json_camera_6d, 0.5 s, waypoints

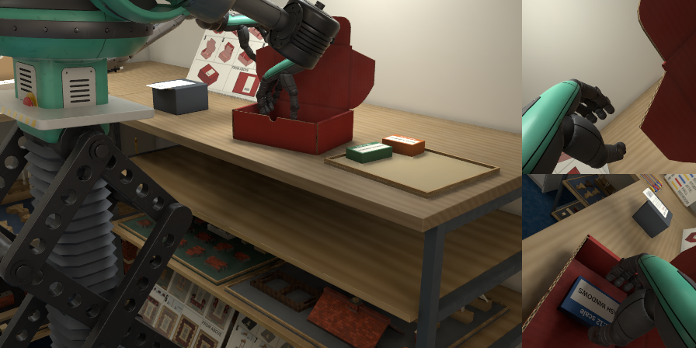R 40 -145 1430, 1 95 32, -79 -18 58, 69, tips 15 4 125, 21 89 125, 4 89 125, -13 88 121, -27 91 109. L 12 -315 1584, 47 74 47, -78 60 -17, 43, tips 15 -18 125, 21 -76 125, 4 -76 125, -13 -77 122, -28 -79 109. Base. Camera 1205, -1 -95 -32
{"right": {"position": [0.040, -0.145, 1.430], "rotation": [-0.611, 0.262, -0.747, -0.792, -0.184, 0.582], "gripper": 0.069, "thumb": [0.015, 0.004, 0.125], "index": [0.021, 0.089, 0.125], "middle": [0.004, 0.089, 0.125], "ring": [-0.013, 0.088, 0.121], "little": [-0.027, 0.091, 0.109]}, "left": {"position": [0.012, -0.315, 1.584], "rotation": [0.413, 0.288, -0.864, -0.780, 0.602, -0.172], "gripper": 0.043, "thumb": [0.015, -0.018, 0.125], "index": [0.021, -0.076, 0.125], "middle": [0.004, -0.076, 0.125], "ring": [-0.013, -0.077, 0.122], "little": [-0.028, -0.079, 0.109]}, "base": [0.000, 0.000, 0.000]}

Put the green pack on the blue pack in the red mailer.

{"right": {"position": [0.101, -0.182, 1.360], "rotation": [-0.604, 0.263, -0.752, -0.797, -0.182, 0.577], "gripper": 0.070, "thumb": [0.015, 0.004, 0.124], "index": [0.021, 0.088, 0.125], "middle": [0.004, 0.088, 0.125], "ring": [-0.013, 0.089, 0.121], "little": [-0.027, 0.090, 0.110]}, "left": {"position": [0.013, -0.314, 1.584], "rotation": [0.414, 0.287, -0.864, -0.783, 0.596, -0.178], "gripper": 0.043, "thumb": [0.015, -0.017, 0.125], "index": [0.021, -0.076, 0.125], "middle": [0.004, -0.076, 0.126], "ring": [-0.013, -0.077, 0.122], "little": [-0.028, -0.079, 0.109]}, "base": [0.000, 0.000, 0.000]}
